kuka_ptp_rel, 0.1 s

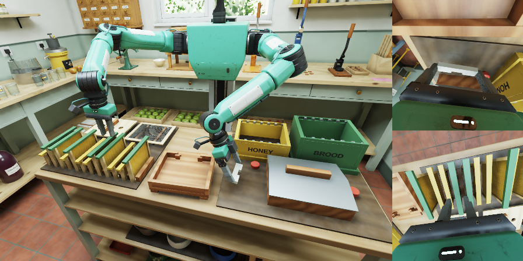R joints 104 34 -123 66 -69 73 26, 739 -320 183, 0 0 -100, 0 -100 0, 30. L joints 90 15 -118 69 -99 83 -40, 708 186 69, 8 46 -89, -99 12 -2, 98. Torso joints 663. Camera 1273 218 587, -81 -25 -52, -28 96 -4

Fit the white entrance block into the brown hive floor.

L: PTP_REL {A1 0.01, A2 0.85, A3 1.24, A4 1.01, A5 1.29, A6 -0.31, A7 2.74}
L: GRIP(88.0)
